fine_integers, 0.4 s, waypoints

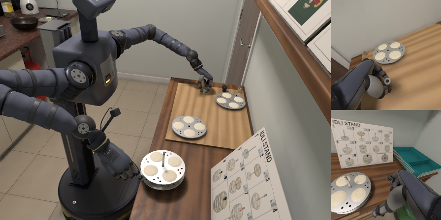R 377 -432 957, 25 34 -91, 82 -58 1, 64, tips 19 -9 124, 15 98 126, 6 44 74, -10 40 66, -21 38 55. L 569 373 837, 2 -34 -94, -100 -6 0, 7, tips 15 -30 124, 16 -60 125, 7 -44 73, -10 -40 64, -21 -39 58. Base. Camera 573 -967 1617, -14 80 -58, 98 21 5
37688,-43158,95651,-25689,-13311,-5765,6445,1908,-872,12407,1494,9776,12588,620,4370,7414,-1001,4006,6600,-2097,3793,5479,56853,37338,83666,20921,-19791,3645,674,1517,-3009,12395,1594,-6000,12497,652,-4366,7251,-976,-3999,6430,-2102,-3939,5806,0,0,0

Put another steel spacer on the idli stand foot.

37673,-43183,95653,-25688,-13311,-5769,6455,1904,-784,12427,1506,9816,12582,566,4364,7398,-1010,4021,6574,-2068,3798,5457,56495,34709,86012,20875,-19835,3646,0,1696,-4638,11861,1825,-4509,11910,654,-4369,6849,-960,-3993,6004,-1995,-3939,5529,16,0,0
